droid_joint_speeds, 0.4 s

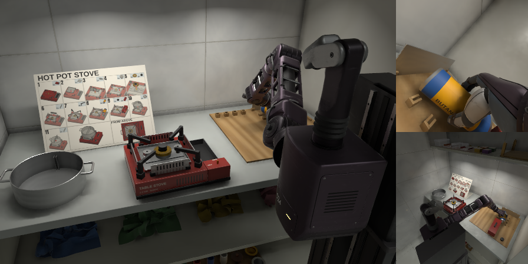R joints 32 125 -106 86 71 -61 135, -124 -696 46, -37 -17 -91, -82 -40 41, 48, tips 13 9 105, 21 69 105, 6 70 105, -8 36 47, -18 34 43. Torso joints 538. Base. Camera 407 556 643, -13 -87 -47, -99 14 1

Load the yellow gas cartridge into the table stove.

[-0.04, 0.22, 0.41, -0.06, 0.32, -0.11, -0.50, 0.59, 0.000, 0.000, 0.000, 0.000, 0.000, 0.000, 0.000, 0.000, 0.000, 0.000, 0.000, 0.000, 0.000, 0.000, 0.000, 0.000, 0.000, 0.000, 0.000]
